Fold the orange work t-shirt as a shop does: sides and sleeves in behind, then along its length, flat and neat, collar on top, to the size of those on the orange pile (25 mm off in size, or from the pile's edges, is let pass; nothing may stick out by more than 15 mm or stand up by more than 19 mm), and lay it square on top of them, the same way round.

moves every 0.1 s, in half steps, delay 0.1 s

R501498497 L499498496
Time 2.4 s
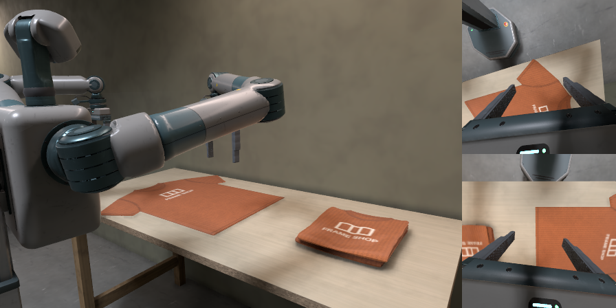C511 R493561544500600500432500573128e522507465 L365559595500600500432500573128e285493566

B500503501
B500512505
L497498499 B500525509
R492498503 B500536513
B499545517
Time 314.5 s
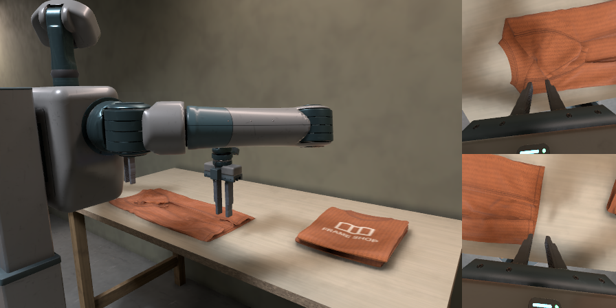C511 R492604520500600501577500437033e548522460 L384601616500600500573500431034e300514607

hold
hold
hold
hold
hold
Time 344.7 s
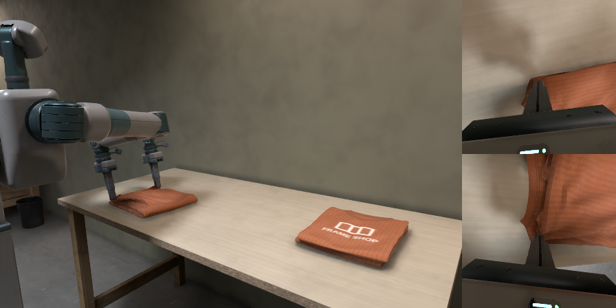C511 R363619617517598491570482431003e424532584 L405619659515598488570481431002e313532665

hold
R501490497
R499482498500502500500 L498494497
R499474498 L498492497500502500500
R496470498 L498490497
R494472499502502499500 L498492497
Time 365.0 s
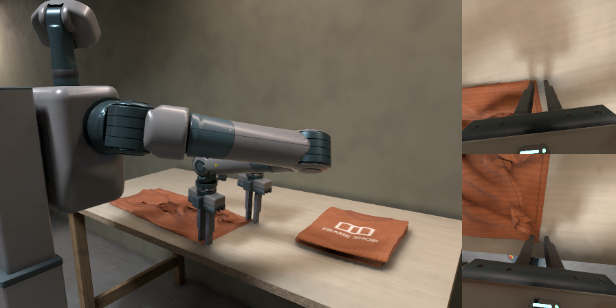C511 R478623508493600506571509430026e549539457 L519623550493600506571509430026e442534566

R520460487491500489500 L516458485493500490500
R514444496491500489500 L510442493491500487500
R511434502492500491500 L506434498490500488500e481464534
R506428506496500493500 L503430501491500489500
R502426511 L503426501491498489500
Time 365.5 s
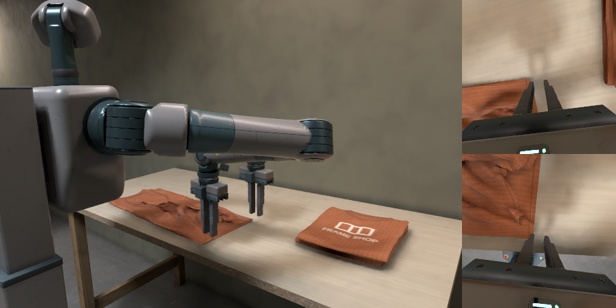C511 R482613506499600501571502430026e550532457 L522614547500600501571501430026e442530568

R496428512499498498500e501446516 L498426504493498493500
R490428518497496499500 L495426508494496494500
R488434522497494499500 L490432511495496496500
R485440524 L490438511496496498500e488464518
R487460516500496500500 L489460509e491476508
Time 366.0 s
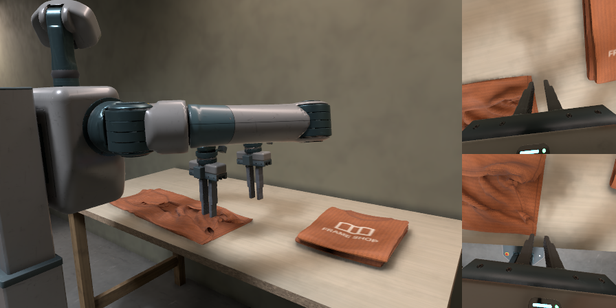C511 R481598510500600500573500432026e550519463 L522598549505600496573494432026e437521575

L492478503500498500500
hold
L497496499
hold
hold
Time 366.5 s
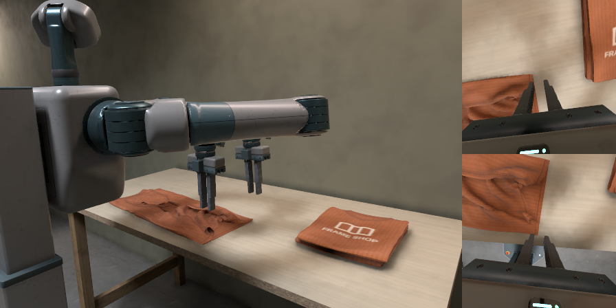C511 R480595511500600500574500433026e549517464 L522595550505600496574494433026e437518576

hold
R505498492 L489498502500494500500
R512500485 L482498505500490500500
R519502478 L474500507501484502500
R524502475500500500497 L468500509502480503503
R526502474 L465500509502476503500
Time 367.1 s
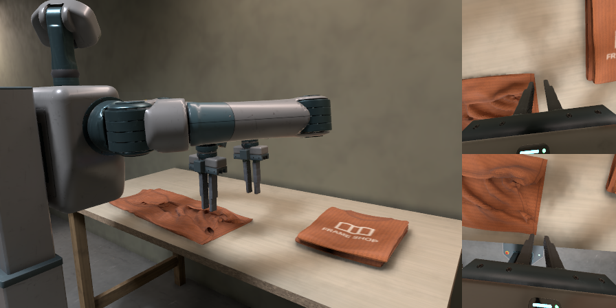C511 R483595509500600500574500433026e551518459 L519595550505600497578494437027e434518579

R529502471 L462500511501474504500
R528504470 L459502510501472504500
R530504469499500498495 L458504508501468504500
R530504469e507500445 L455504508502466503500
R529504471e507494445 L454504506502464503503
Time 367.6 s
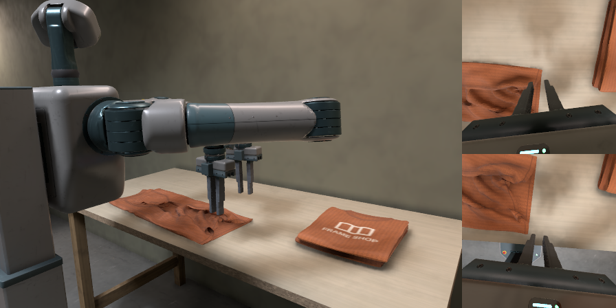C511 R489597502500600500574500433021e553518447 L511596553502600498589497455029e430517584

R527504473e506498446 L454506506502462503500
R523504473 L453508504502460503500
R521504474 L453510502502458503500e479494519
R521504477500502500497 L453510502501456502500
R521504477 L452512500498456501500
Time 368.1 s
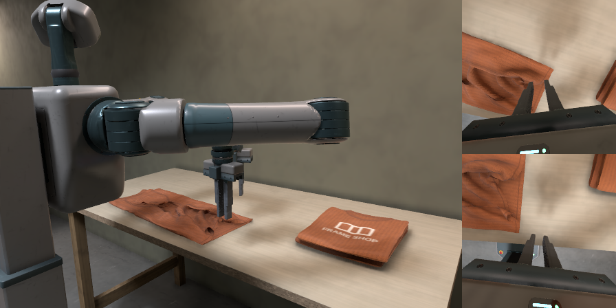C511 R495598497500600500574500433021e554519436 L502598554501600501598500482032e424516589

R519504478 L454514499498456501500
R516506480 L455520496498456501500
R515506483 L455524493500454500500
R513506484 L455528493500454500500
R513504484 L457530492500454500500
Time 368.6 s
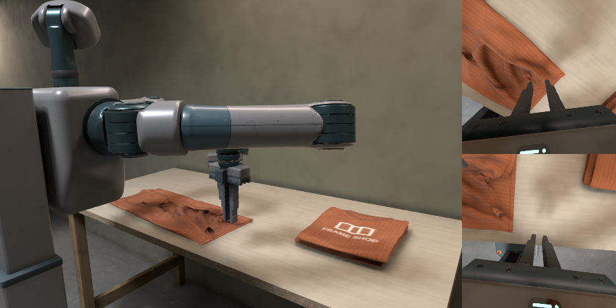C511 R499599493499600500573500432018e554520428 L493602553500600500599500516032e419518593

R510504486 L460530493500456500500
R508504487 L462530489500458500500e488512510
R505504490e498496487 L465530490500460500500
R505504492 L467528490498462501500
R503502493 L470526491498466501500
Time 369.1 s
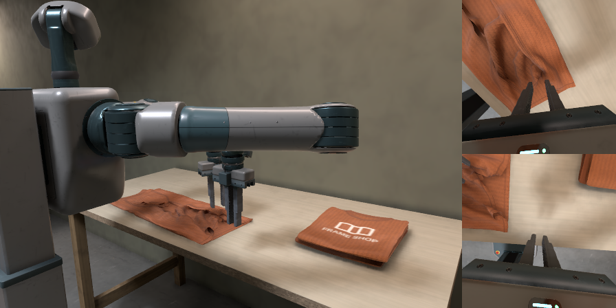C511 R502601490500600500573500432018e553520424 L485609551500600501589499546032e415520596

R501504494 L473524491500472500500
L482516495500482500500
L491506497500490500500
hold
L497498499
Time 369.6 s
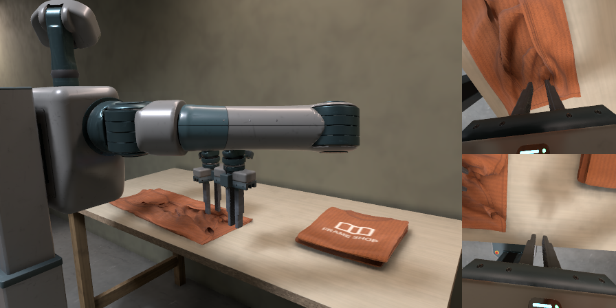C511 R503601489500600500573500432018e553520423 L482613550500600500580500559032e414523597

hold
hold
L498504504500500500504
L495510508500500500506
L493518512
L494522513
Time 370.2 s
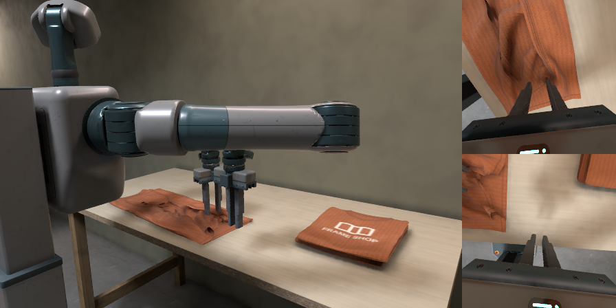C511 R503601489500600500573500432018e553520423 L481615551500600500580500560038e414524597

L493528512
L495530508
L496530505
L498530504
L497528502
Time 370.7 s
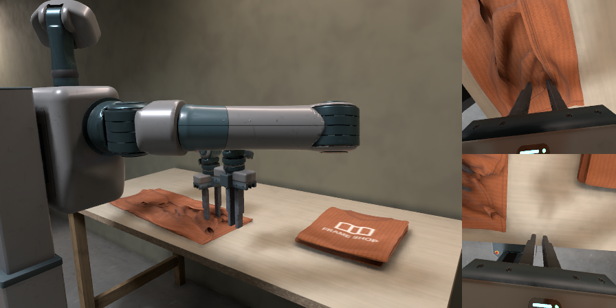C511 R503601489500600500573500432018e553520423 L481621553500600500580500560038e413528597

L497522502
L498512501
hold
L497502499
L497502499500500500494
hold
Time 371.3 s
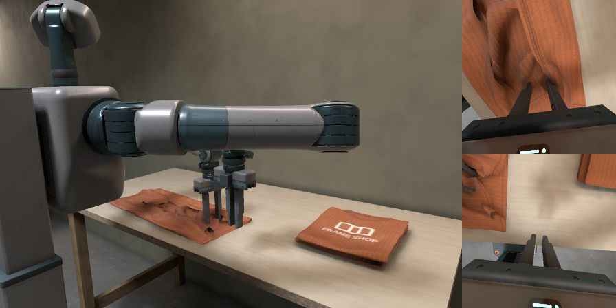C511 R502601489500600500573500432018e553520423 L481624553500600500580500560038e413530597

hold
hold
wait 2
L496502501500500500494
hold
hold
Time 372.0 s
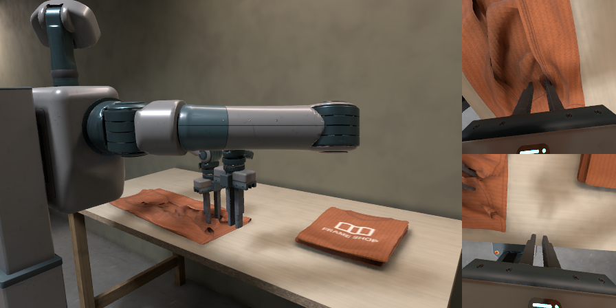C511 R502601489500600500573500432018e553520423 L481624553500600500580499560026e413530597

hold
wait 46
L497502499501500502494
hold
hold
hold
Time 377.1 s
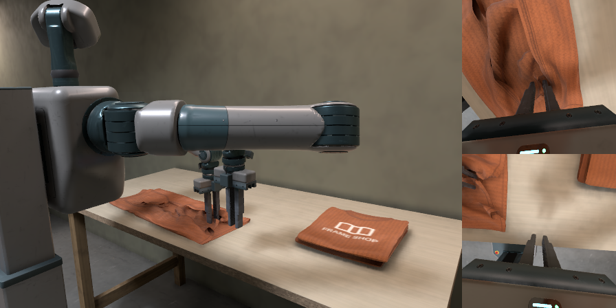C511 R502601489500600500573500432018e553520423 L481624553500600501580499560020e413530597

hold
hold
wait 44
L494502499498500501494
hold
L494502499498500501497
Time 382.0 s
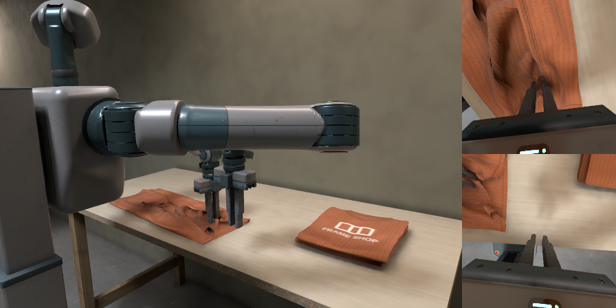C511 R503601489500600500573500432018e553520423 L481624553500600500580500560015e413530597

hold
L496502498500500500494
L496502498500500500494
L496502498500500500495
hold
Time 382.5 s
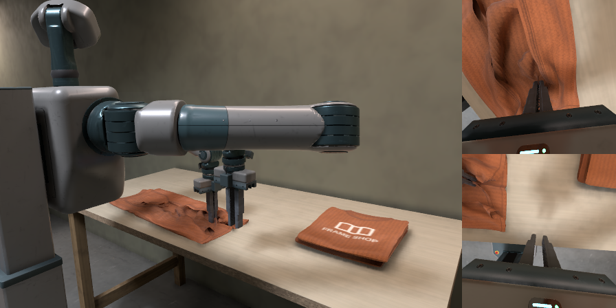C511 R502601489500600500573500432018e553520423 L481624553500600500580499560002e413530597

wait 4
L498496497
L502486492
L502480489
hold
hold
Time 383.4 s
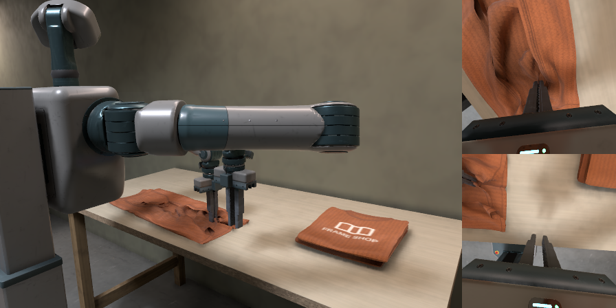C511 R503601489500600500573500432018e553520423 L482622552500600500580500560002e414529597

hold
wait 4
L500498500
hold
hold
hold
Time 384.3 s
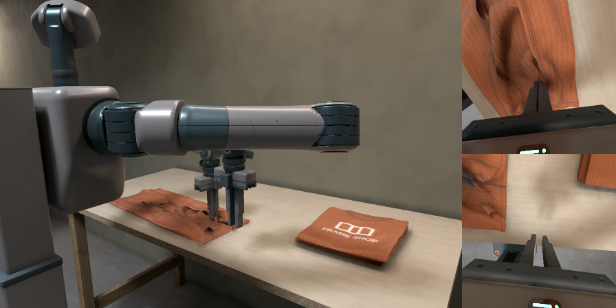C511 R503601489500600500573500432018e553520423 L482622552500600500580500560002e414529596

L495506503
L493514504
L493516507
L493512507500502500511
L494506506
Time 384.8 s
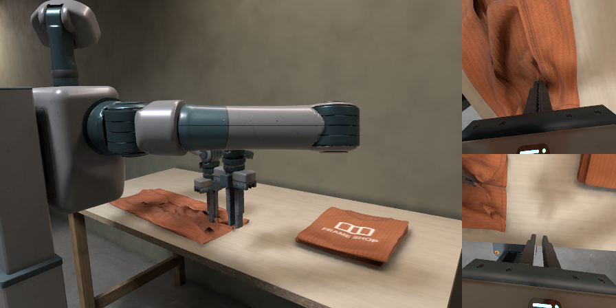C511 R503601489500600500573500432018e553520423 L481624553500600500580500560012e413530597

L495504503
hold
hold
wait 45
L496502501500498500507
hold
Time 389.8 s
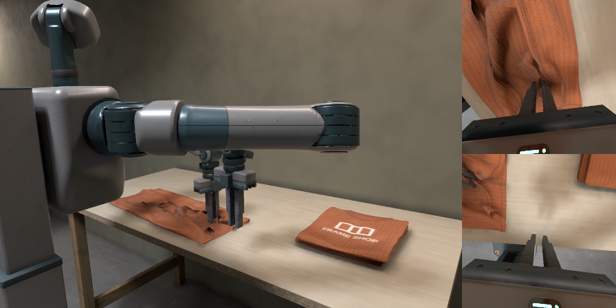C511 R502601489500600500573500432018e553520423 L481624553500600500581500559013e413530597

hold
hold
hold
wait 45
L498502501501500502507
hold
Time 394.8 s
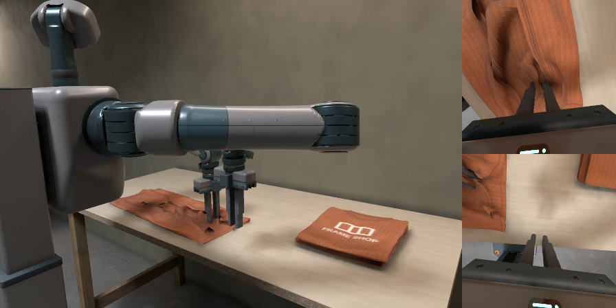C511 R502601489500600500573500432018e553520423 L481624553500600500580500560027e413530597

L498502501501500502507
L498502501500500500500
L497504499500500500506
hold
hold
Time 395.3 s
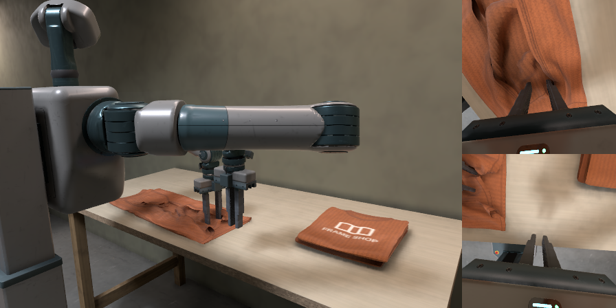C511 R502601489500600500573500432018e553520423 L481624553500600500580500560039e413530597

L497504502
L497502502
L496496501
L497490499
L497490499
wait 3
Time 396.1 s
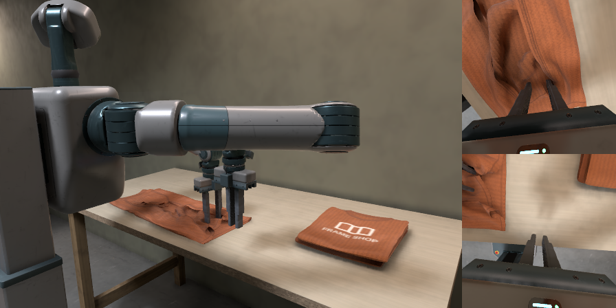C511 R503601489500600500573500432018e553520423 L481623553500600500580500560040e413530597

hold
R497498502500500500497 L497484499500500500497
R496498505 L494472499500500500493
R495500510 L494460499
R494500513 L493458500500500500496
R493500519 L493458500
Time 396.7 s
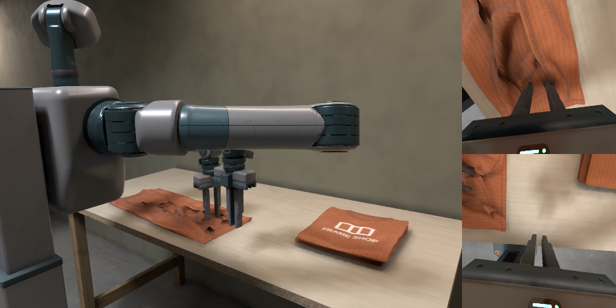C511 R502602490500600500573500432015e553520424 L481619553500600500580500560028e412527598

R492500524500498500496 L491460501500500500496e496472505
R489502531 L488464503
R488504536 L481470508500502500496
R484504549 L467476519
R480506561502502499496 L452480533500504500496
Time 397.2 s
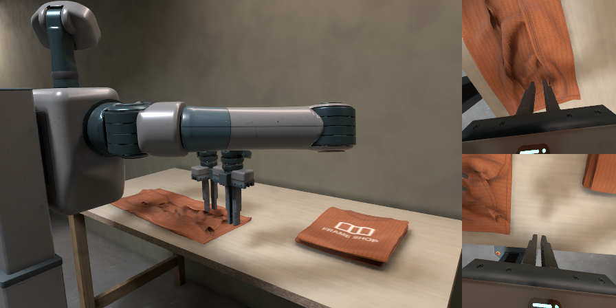C511 R501602496499600500574500433011e554521433 L479611554500600500581500559021e409521600

R475508576e495504591 L432484549500508500500
R472510585502502499495e492502601 L417486563500510500497
R470512593500502500500 L405488571500512500500
R471514595 L402490573500512500496
R471514591500502500500 L405492571500510500500
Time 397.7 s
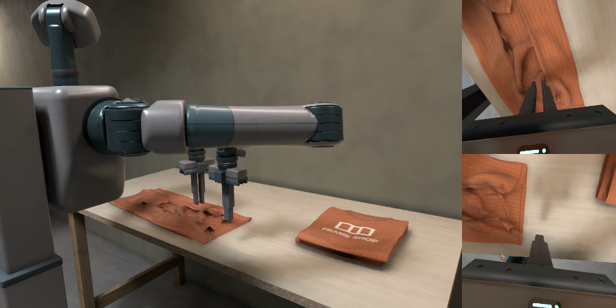C511 R496605513500600500573500432000e552522454 L463608566500600501584499554009e390518609

R472516585502502499500 L412498567498510501500e403490530
R471518581 L416508562498510501500e408498524
R470522579502502499500 L419516560501510502491
R472526578 L423526557501510502500
R473528575 L429532556500508500500
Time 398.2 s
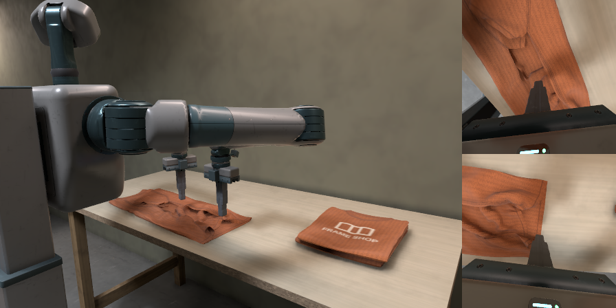C511 R490609531500600500572500431000e546526472 L445610580500600500588500547000e370518615

R475530569 L438534548500508500500
R477528560502502499500 L449534538500506500500
R481528548 L466532525
R484526537 L480530513
R489524527 L491528504
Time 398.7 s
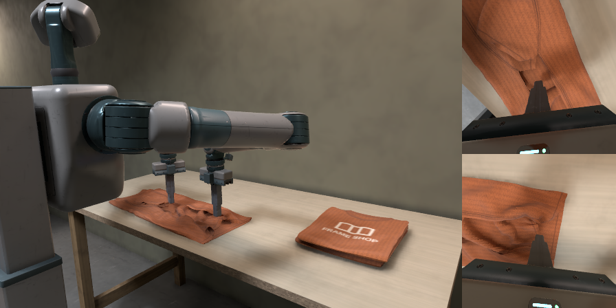C511 R485615545500600499571499430000e540531484 L434617589500600500590500543000e358522616

R492522517 L496526501
R493520512 L497524499
R495520508 L499522498
R496516505 L500520500
R497514502 L499518498
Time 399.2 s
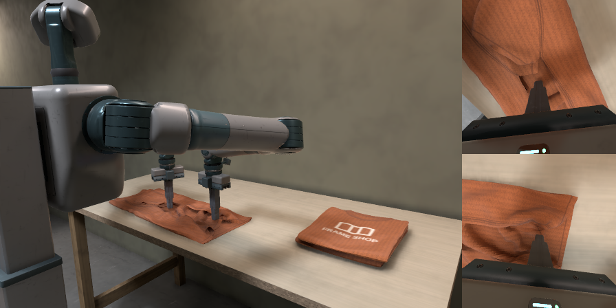C511 R484620549500600500571500430000e538534487 L433623589500600500590500543000e358525616

L501512497
R499504498
hold
hold
hold
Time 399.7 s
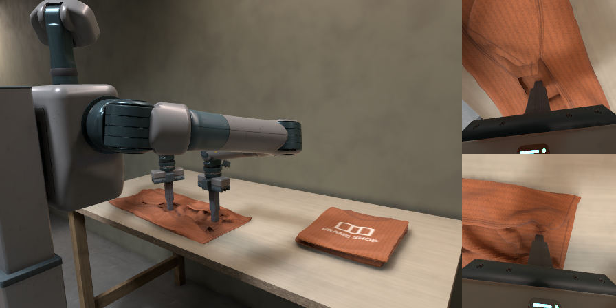C511 R483622549500600500571500430000e538535487 L433624590500600500590500543000e358526616

hold
hold
R502498499
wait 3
R501506497
R502512496
R502514496
R504510495
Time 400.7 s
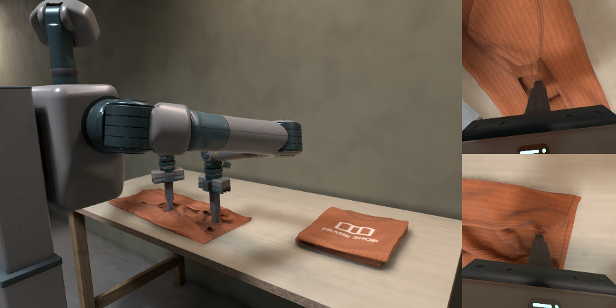C511 R484624549500600500571500430000e538536487 L433624590500600500590500543000e358526616

R507506493
R511502488
R513500484
R515500483
R515500483
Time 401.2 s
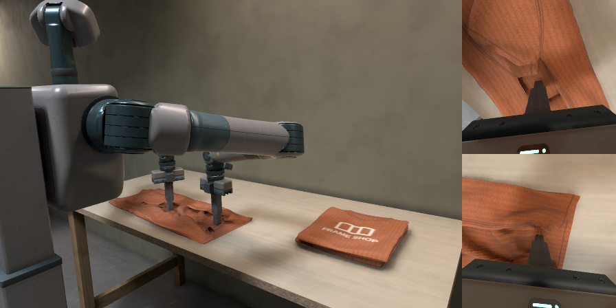C511 R486624547500600500571500430000e540536484 L433624590500600500590500543000e358526616

R513500484
R513500484
R515500483
R515500483
R515500483
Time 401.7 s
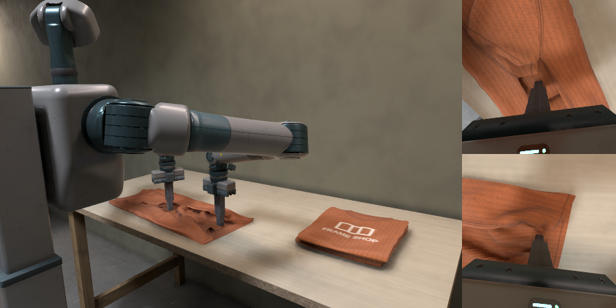C511 R489624544500600500571500430000e542536480 L433624590500600500590500543000e358526616

hold
hold
hold
hold
R505500492
R511500488
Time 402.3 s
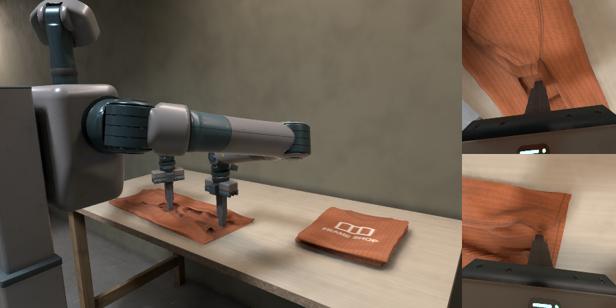C511 R490624542500600500571500430000e542536479 L433624590500600500590500543000e358526616

R515500483
R517500482
R517500482
R517500482
R515500483
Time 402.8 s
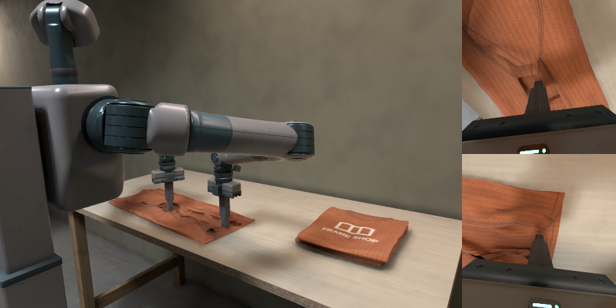C511 R494624539500600500571500430000e544535474 L433624590500600500590500543000e358526616

R515500483
R517500482
R515500483
R511498488
R507494493
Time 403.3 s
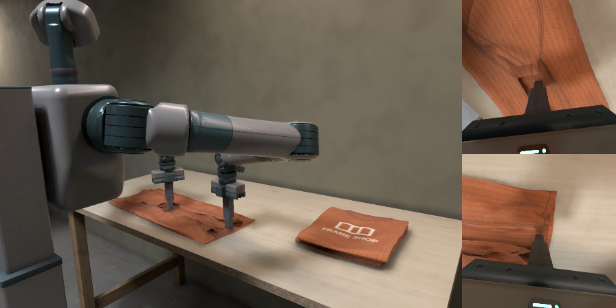C511 R497624536500600500571500430000e546535470 L433624590500600500590500543000e358526616

R503476493
R502458492
R502442484
R502434477
R502432470
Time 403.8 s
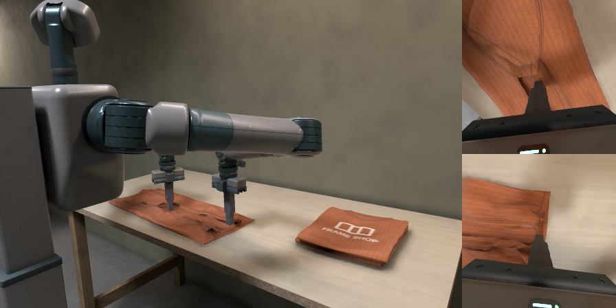C511 R498616534500600500571500430000e548530467 L433624590500600500590500543000e358526616

R502434463
R502440458
R502450456
R501468468
R500484481
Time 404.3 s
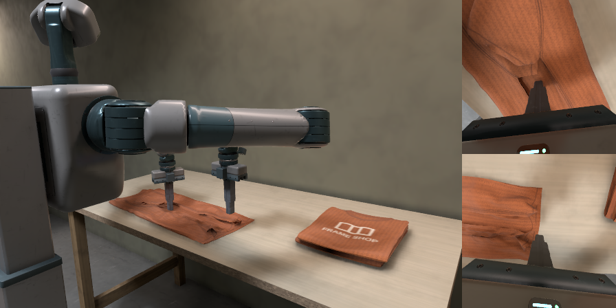C511 R498604526500600501571500430000e550524460 L433624590500600500590500543000e358526616

R498494494
hold
hold
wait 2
R485500495500506500510 L507470496500508500500
R470504494500512500509 L517440494500516500510
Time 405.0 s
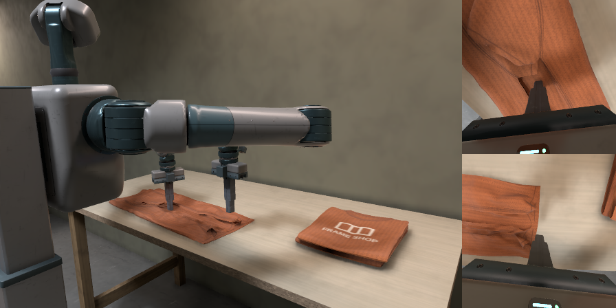C511 R498604525500600500571500430002e550524460 L433624590500600500590500543000e359526616

R455508489500516500500 L529434493500526500507
R447510489500518500503 L533452493500530500497
R444512487500522500500 L538472489500534500500
R442516488501522502500 L544480490500536500505
R440518489501524502500 L546484489500538500500
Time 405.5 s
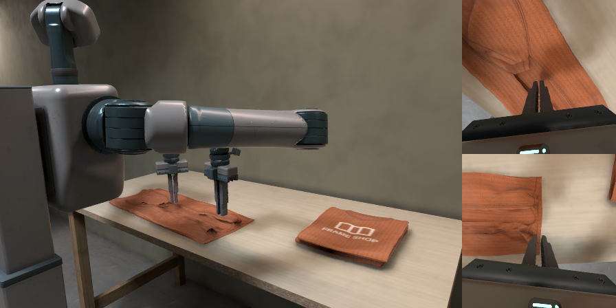C511 R489606523500600500562500421011e548527466 L440614588500600500597500524009e365520615

R439522487500524500500 L548488490500540500500
R435524488500526500500 L549490487500544500500
R435528488500526500500 L552492488500546500505
R433534489500526500500e477542549 L554494488500546500500
R439536490500524500500e476540547 L556496487502546499500e558500486
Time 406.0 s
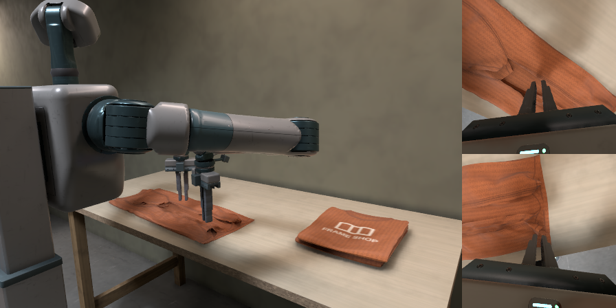C511 R477611521500600500548500412011e545533473 L450612586500600500600500497014e373520614

R451536491500520500500 L556498487502546499500e558498486
R465534494500514500500 L554498488502546499505
R481532496 L552502488500544500500
R493530497 L552506488500544500500
R502524499 L550508489499542498500
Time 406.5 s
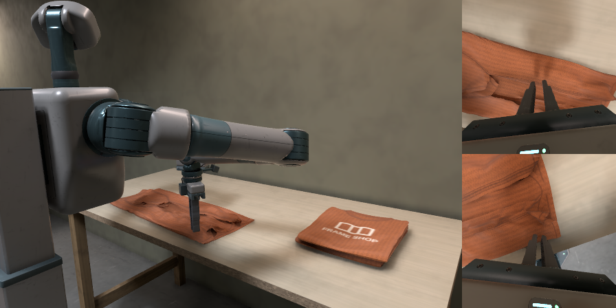C511 R468619520500600500535500406011e541542480 L462613584499600500592501461019e387520610

R507520500 L548510490499540498504
R518514502 L543512489499536498500
R529506508 L538514489502532499500
R534502509 L533514493502530499500
R537500509 L529516493502526499500
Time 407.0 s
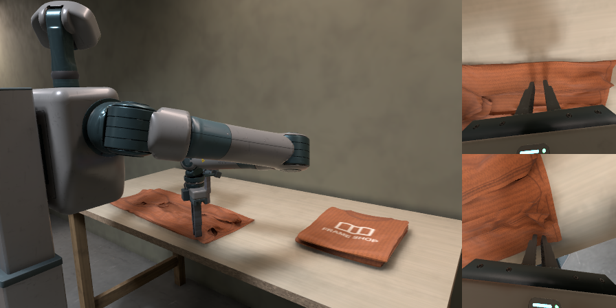C511 R471623521500600500535500406011e542543476 L472615582500600500578500437023e396523607

R537500509 L519526497
R538500511 L508534497
R535500510e512488478 L502536499
R537500509e512486478 L499530498
R537500509e512488478 L499520498
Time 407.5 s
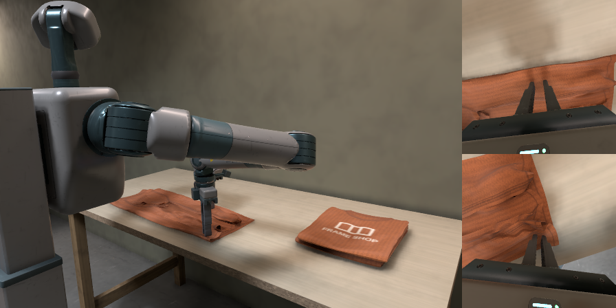C511 R479623523500600500535500406011e545541471 L476622582500600500571500430023e399527605

R537500509e512488478 L497512499
R537498509 L497506499
R537498509 L497500499
R537500509 L497488499
R534498509 L499474496e504482499
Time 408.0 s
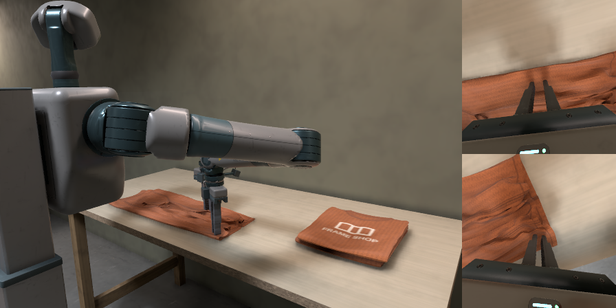C511 R487623525500600500535500406011e547538467 L476623581500600500571500430023e399528605

R518488502 L513458480e517476494
R497478495 L529450460e537472483
R471482488 L542464447e550484474
R456494483 L542488444
R460512486 L529518460
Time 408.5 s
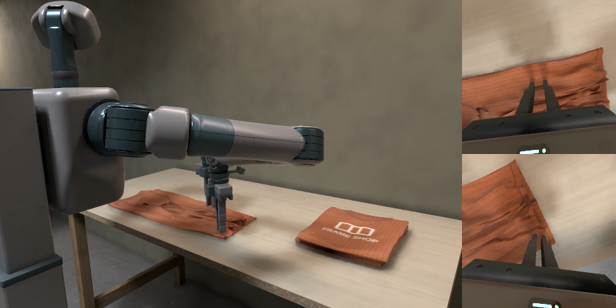C511 R488621525500600500535500406011e547537467 L481616575500600501572500430023e405524602

R473524489 L513534480
R486522493 L503538493
R493514497 L499532498
R496506501 L497520499
R497502499500500500503 L497512499
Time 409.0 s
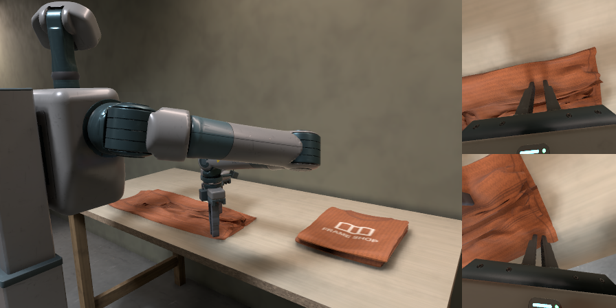C511 R484624523500600500535500406011e546540468 L484623572500600501572501430023e408528600

R497490499500500500503
R498474497498498501506
R500452488498490501500e511464491 L497488499
R503438479500480500500e513452484 L497478499
R503450479500480500500 L497476499
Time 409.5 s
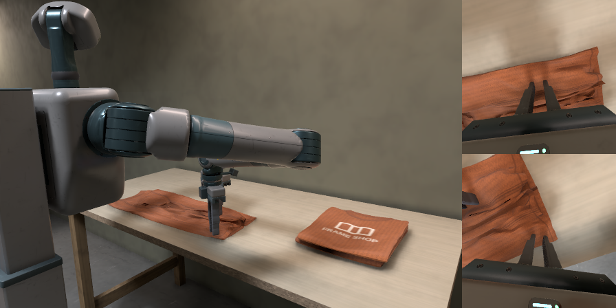C511 R484619522500600500538500408020e547536467 L484623572500600500572500430023e408528600

R501472487500488500500
hold
hold
hold
hold
